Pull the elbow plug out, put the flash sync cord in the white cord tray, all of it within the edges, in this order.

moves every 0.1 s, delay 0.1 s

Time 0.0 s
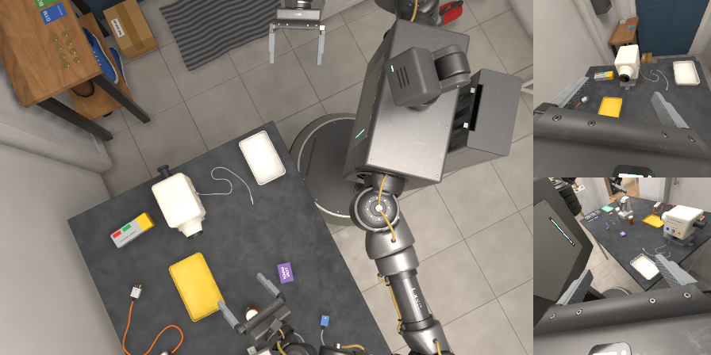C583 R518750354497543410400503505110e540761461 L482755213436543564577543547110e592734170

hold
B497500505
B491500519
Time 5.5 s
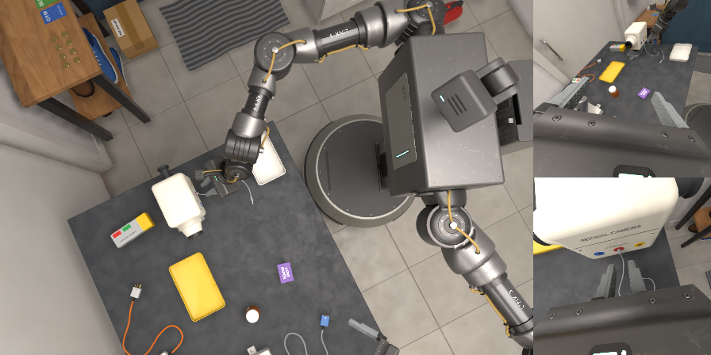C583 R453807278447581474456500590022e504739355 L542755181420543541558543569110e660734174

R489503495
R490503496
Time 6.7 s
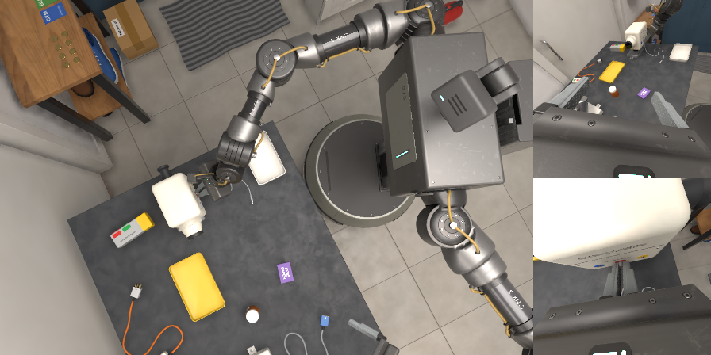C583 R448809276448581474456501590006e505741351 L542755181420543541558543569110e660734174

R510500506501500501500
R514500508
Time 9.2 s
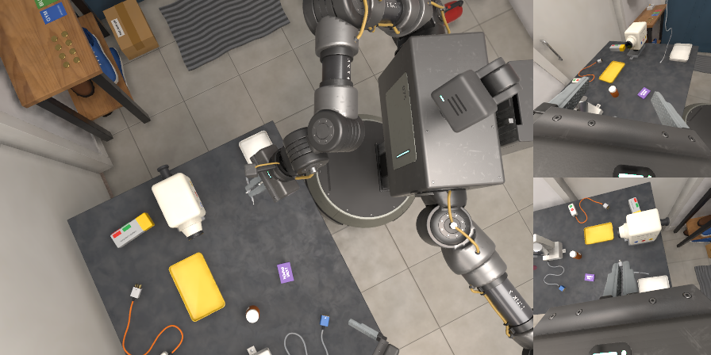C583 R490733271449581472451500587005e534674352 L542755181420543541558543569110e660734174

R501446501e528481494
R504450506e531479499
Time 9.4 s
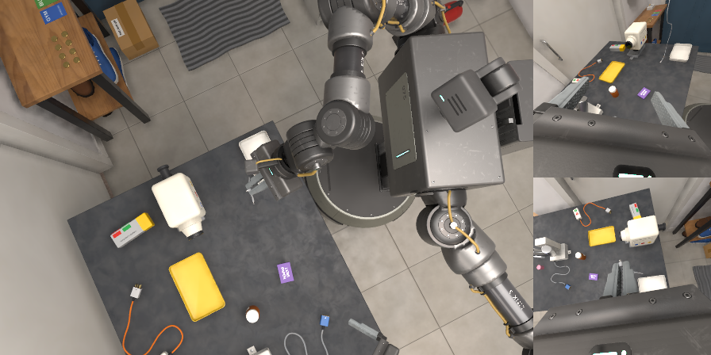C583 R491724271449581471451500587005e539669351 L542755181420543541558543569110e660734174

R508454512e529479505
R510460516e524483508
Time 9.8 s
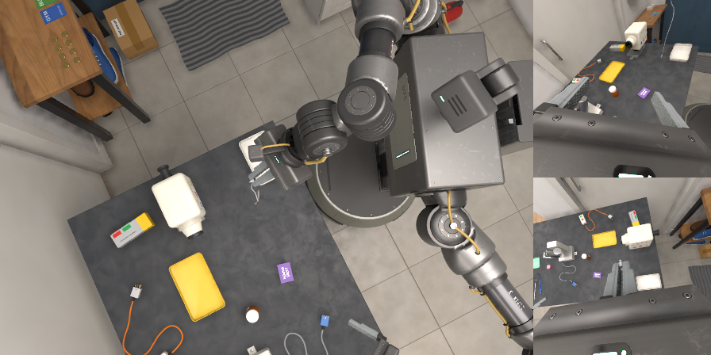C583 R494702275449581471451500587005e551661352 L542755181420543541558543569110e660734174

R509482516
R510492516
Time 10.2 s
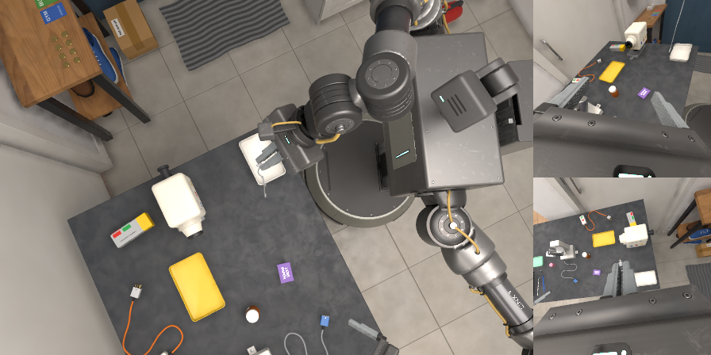C583 R498694282449581471451500587005e555658358 L542755181420543541558543569110e660734174

R510515517
R510522516
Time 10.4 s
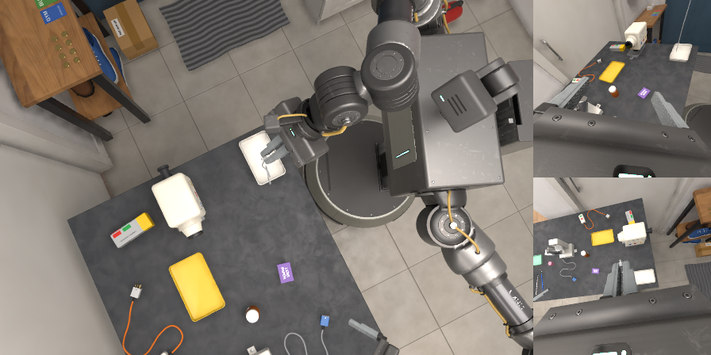C583 R499695284448581471451500587005e554657362 L542755181420543541558543569110e660734174

R510526516
R510527516
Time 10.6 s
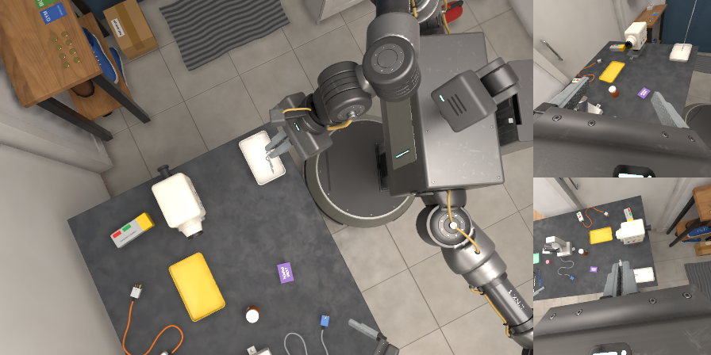C583 R502700288448581471451500587005e552657368 L542755181420543541558543569110e660734174

R509529515500501499500
R506535511497506497500
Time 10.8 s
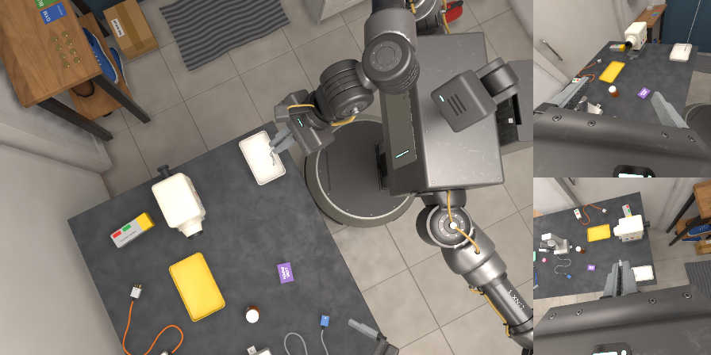C583 R504704291448581471451500587005e549658372 L542755181420543541558543569110e660734174

R503542506494511494500e481511506
R501544504492514493500e486508503
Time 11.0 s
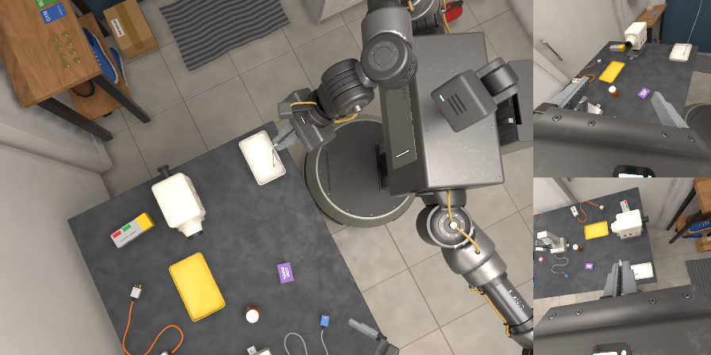C583 R506712294448581472454502589005e546660375 L542755181420543541558543569110e660734174

R500541504492514494500e489507501
R501526503495509496500
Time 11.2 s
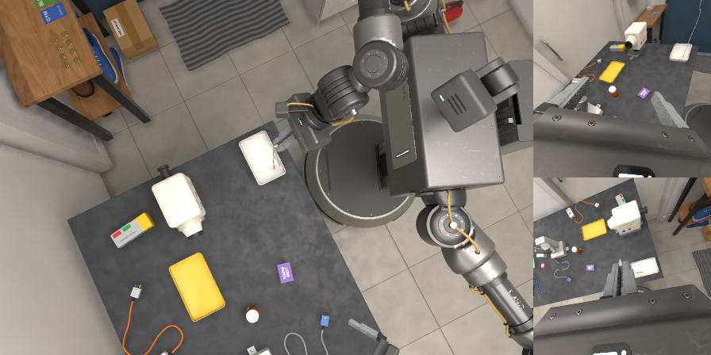C583 R506721295450582472463509593005e543662376 L542755181420543541558543569110e660734174

R501510502
hold
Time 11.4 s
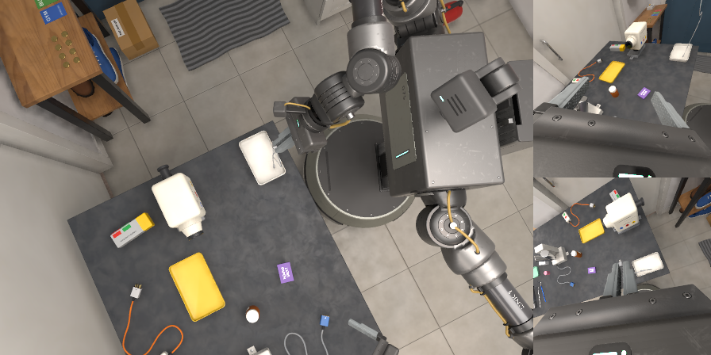C583 R506728295450582472471514595005e541663376 L542755181420543541558543569110e660734174

hold
hold
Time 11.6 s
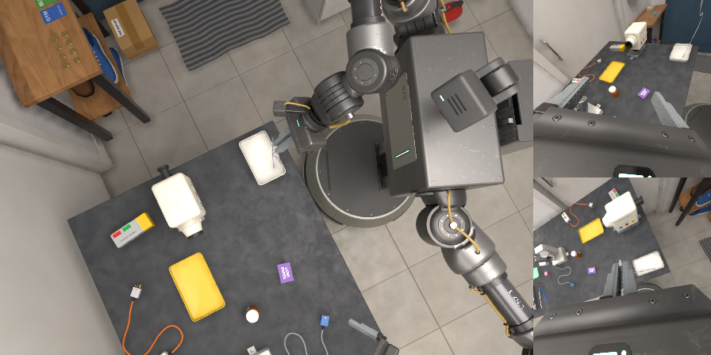C583 R506728296450582472471514595005e540663376 L542755181420543541558543569110e660734174

hold
hold
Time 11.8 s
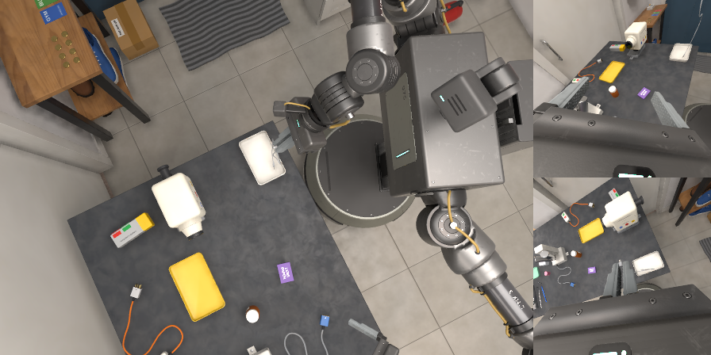C583 R506728296450582473471514595005e540663376 L542755181420543541558543569110e660734174

hold
hold
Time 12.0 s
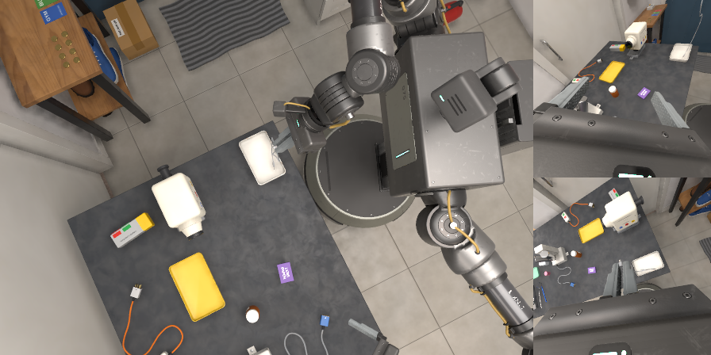C583 R506728296450582473471514595005e540663376 L542755181420543541558543569110e660734174

hold
hold
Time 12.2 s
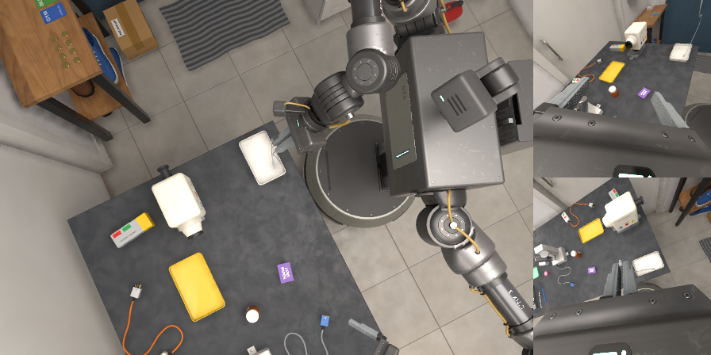C583 R506728296450582473471514595005e540663376 L542755181420543541558543569110e660734174

hold
hold
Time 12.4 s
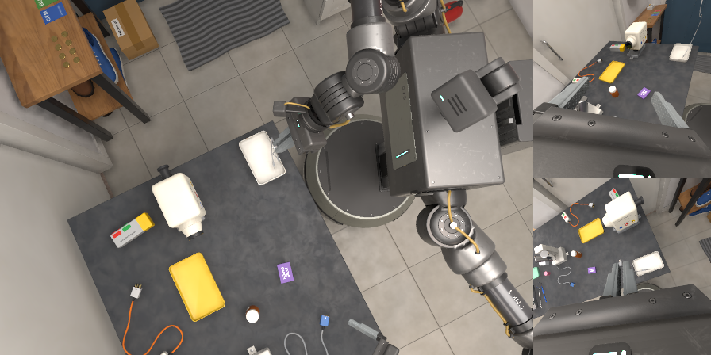C583 R506728296450582473471514595005e540663376 L542755181420543541558543569110e660734174

R497517500497506498500
R494535499494512495500
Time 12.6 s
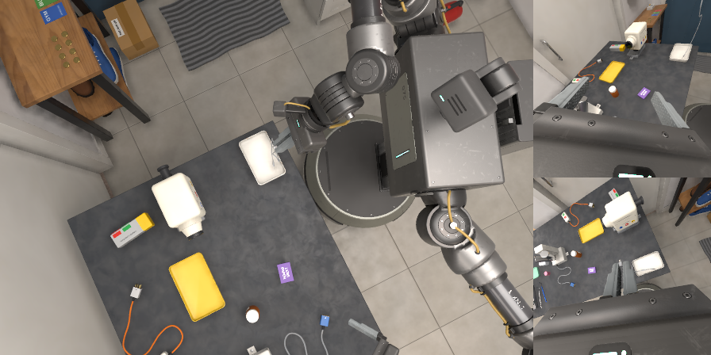C583 R506728296450582473471514595005e540663376 L542755181420543541558543569110e660734174

R491545496492515494500
R489544494492515494500
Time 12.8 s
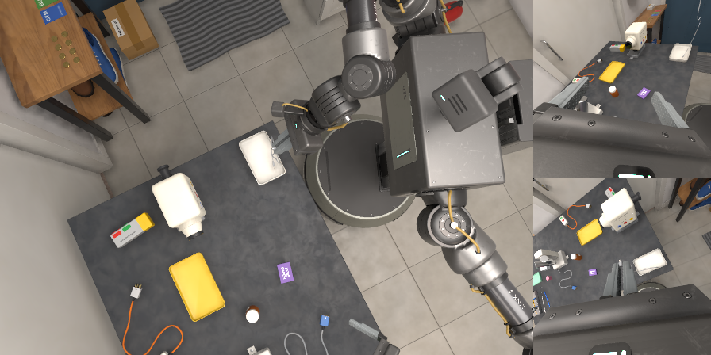C583 R505735295451583473480519596005e536666374 L543755181420543541558543569110e660734174

R490544493492515494500e479522483
R492544492493515494500
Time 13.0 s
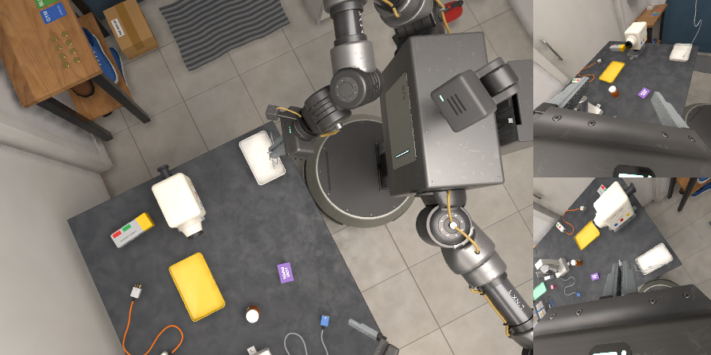C583 R503742294451583474488524596005e531671371 L542755181420543541558543569110e660734174

R494543491492515494500
R497544491492515494500
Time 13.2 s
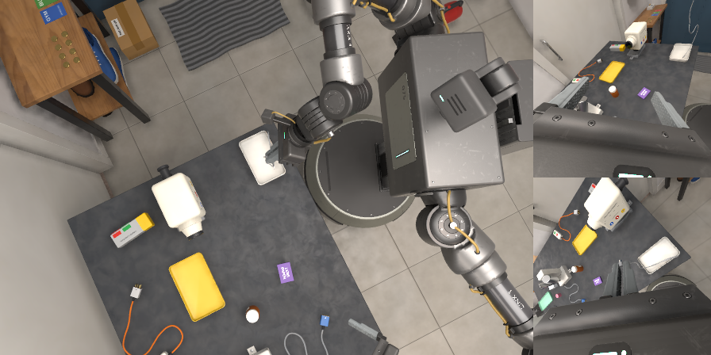C583 R501753293452584475503530595005e527675367 L542755181420543541558543569110e660734174

R498545492492515495500
R498545492493514495500
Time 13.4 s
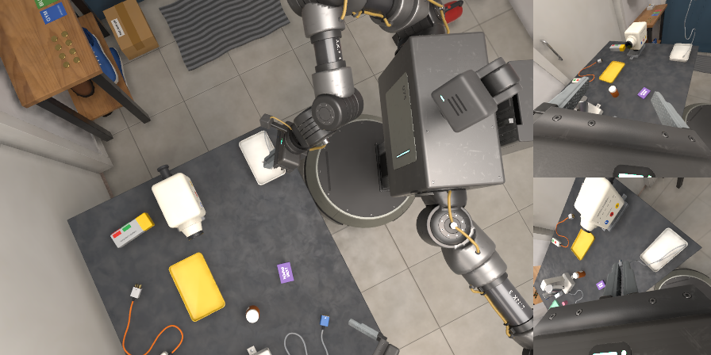C583 R500762291453585475515535592005e523681364 L542755181420543541558543569110e660734174

R496545494496509496500e486528482
R493545496500503498500
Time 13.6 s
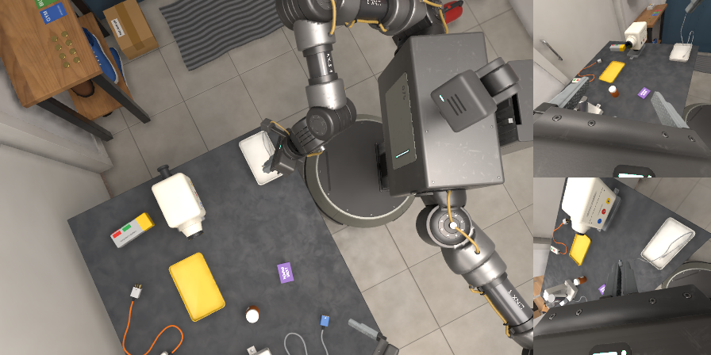C583 R499772289454585475525539588005e519687360 L542755181420543541558543569110e660734174

R488545500
R485545503501499499500
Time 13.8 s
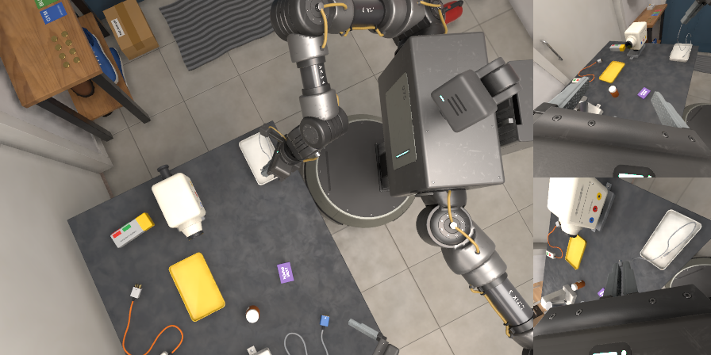C583 R498781288454586477529539587005e517693356 L542755181420543541558543569110e660734174

R481543508501499499500
R479541512502498499500
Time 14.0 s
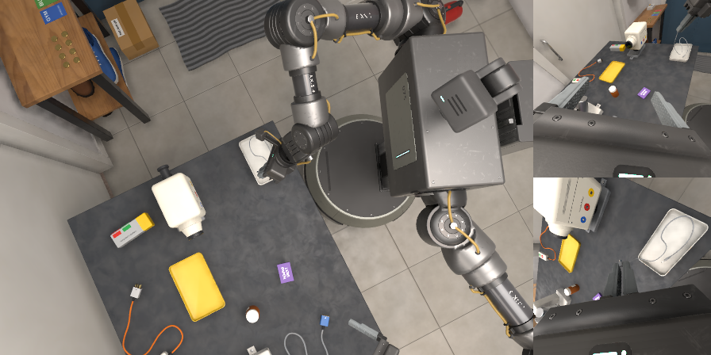C583 R495790288455586477528538588005e513700355 L542755181420543541558543569110e660734174

R482538518e486527513
R486536523501499499500e488524516
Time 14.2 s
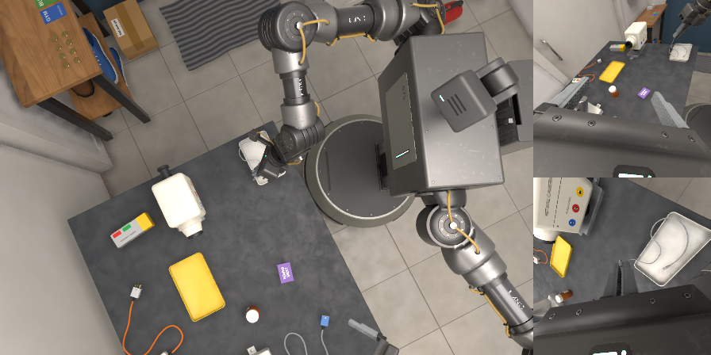C583 R490799290456587478528537589005e510707357 L542755181420543541558543569110e660734174

R493535529501499499500
R501534532501499499500
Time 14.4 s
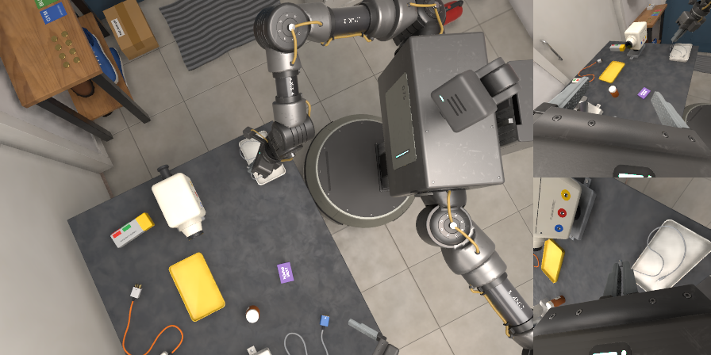C583 R487807295457587478527536589005e507712360 L542755181420543541558543569110e660734174

R510531534501499499500
R516529533502499499500
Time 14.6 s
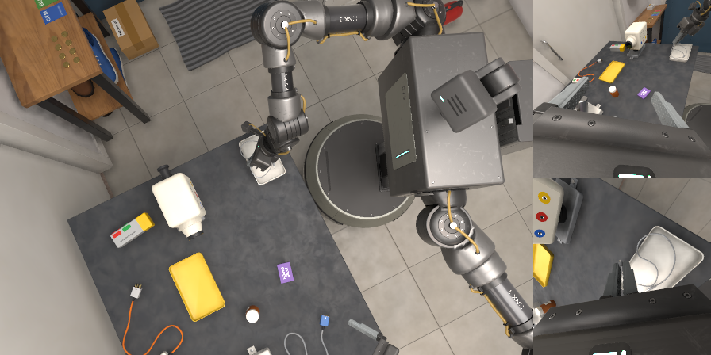C583 R487814301457588479527535590005e505717365 L542755181420543541558543569110e660734174

R518524528502499499500
R516520521502499499500
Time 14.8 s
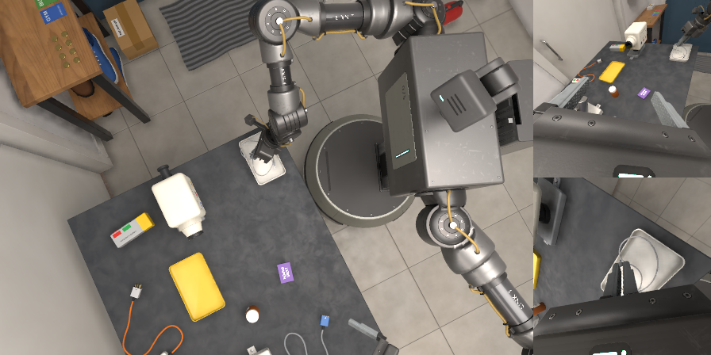C583 R489818307458588479527534590005e503721369 L542755181420543541558543569110e660734174

R509511511
hold
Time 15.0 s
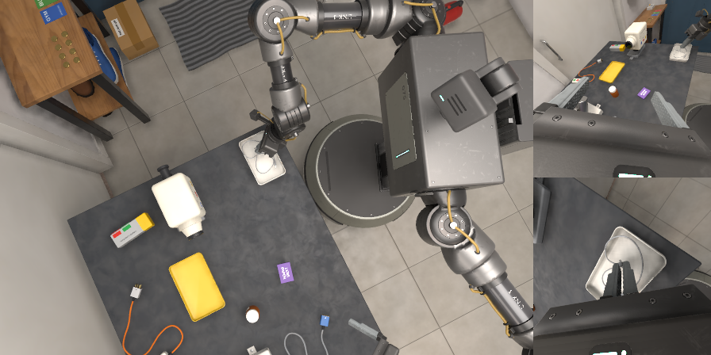C583 R494824313459589480526533591005e502724371 L542755181420543541558543569110e660734174

R500500500
R500500500
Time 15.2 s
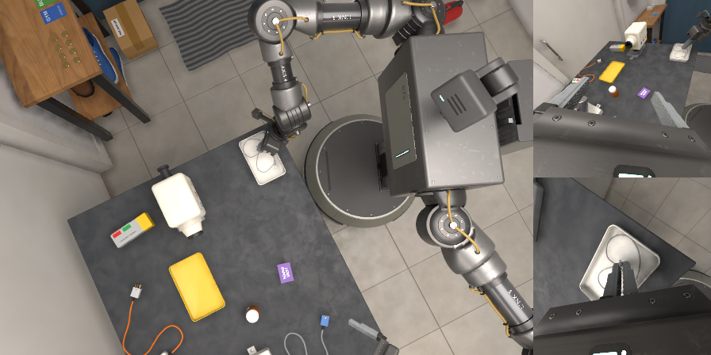C583 R495825314459589480526532591005e502725371 L542755181420543541558543569110e660734174

hold
hold
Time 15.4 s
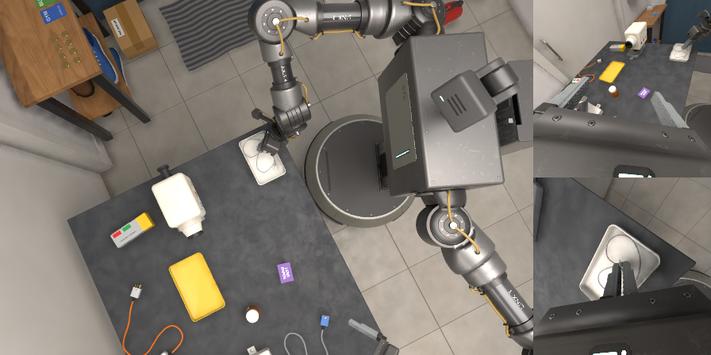C583 R495825314459589480526532591005e502725371 L542755181420543541558543569110e660734174

hold
hold
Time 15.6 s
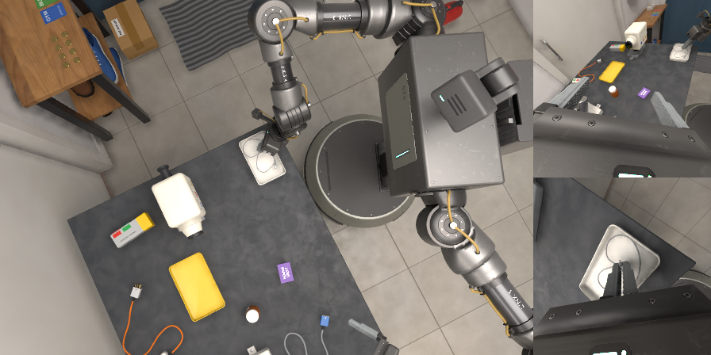C583 R495825314459589480526532591005e502725371 L542755181420543541558543569110e660734174

hold
hold
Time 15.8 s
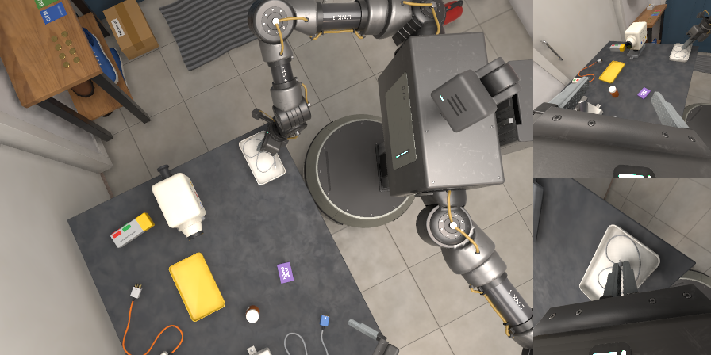C583 R495825314459589480526532591005e502725371 L542755181420543541558543569110e660734174

hold
hold
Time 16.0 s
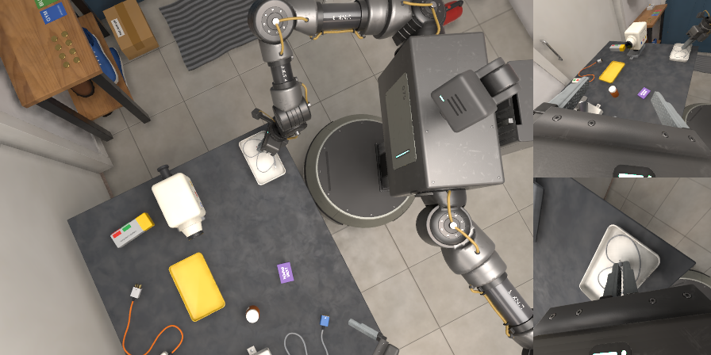C583 R495825314459589480526532591005e502725371 L542755181420543541558543569110e660734174

hold
hold
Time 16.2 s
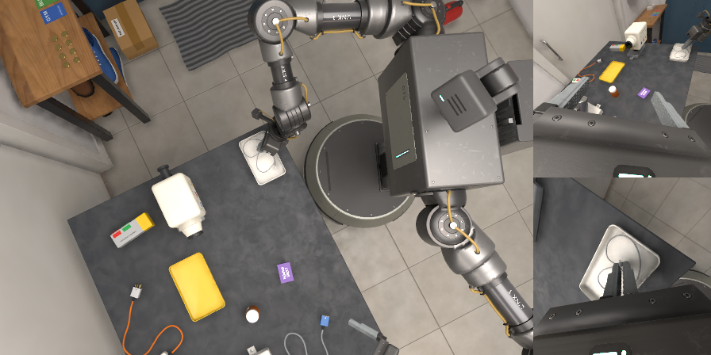C583 R495825314459589480526532591005e502725371 L542755181420543541558543569110e660734174

hold
R500500500500500500511
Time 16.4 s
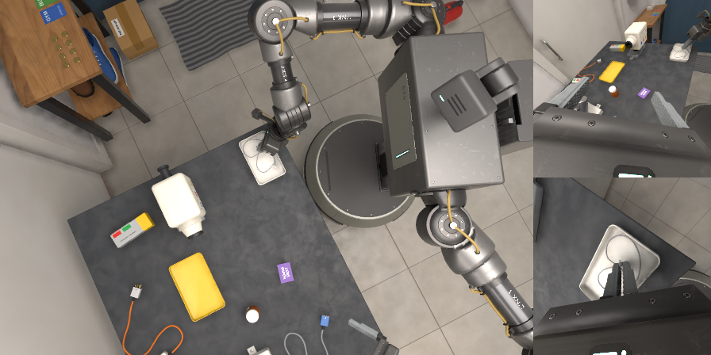C583 R495825314459589480526532591005e502725371 L542755181420543541558543569110e660734174

hold
hold
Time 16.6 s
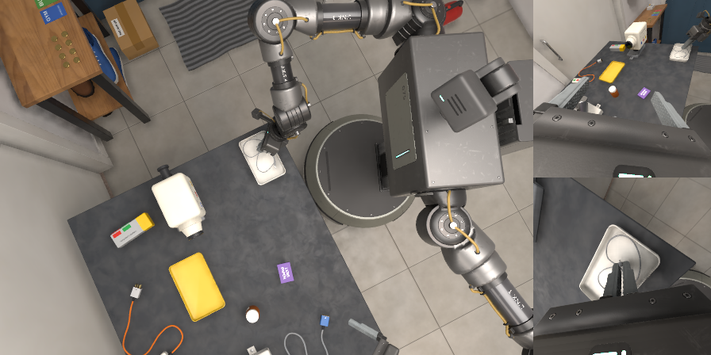C583 R495825314459589480526532591005e502725371 L542755181420543541558543569110e660734174

hold
hold
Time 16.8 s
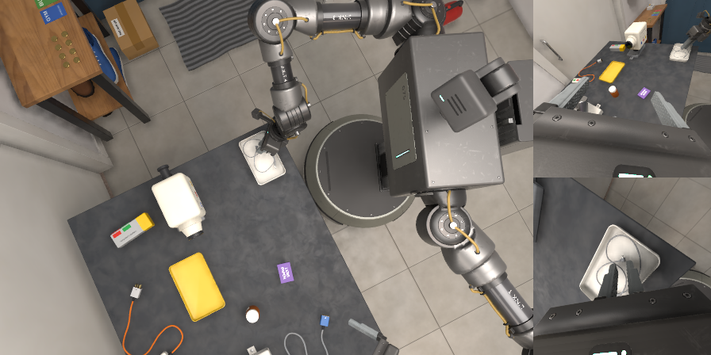C583 R495825314459589480526532591016e502725371 L542755181420543541558543569110e660734174

R501492501
R503480502500500500505e504479501
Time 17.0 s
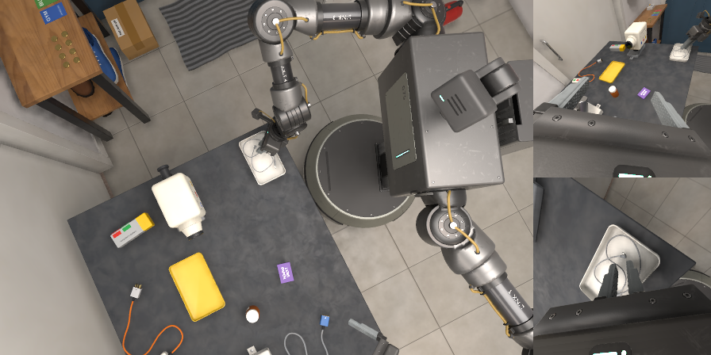C583 R495825314459589480526532591016e502725371 L542755181420543541558543569110e660734174

R506470503e506470502
R509466504500500500519e508468502
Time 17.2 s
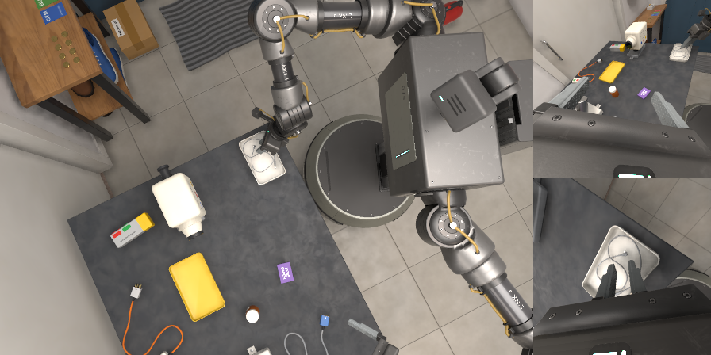C583 R495823314459589480526532591021e503721372 L542755181420543541558543569110e660734174

R514463507e510464505
R520460510500500500515
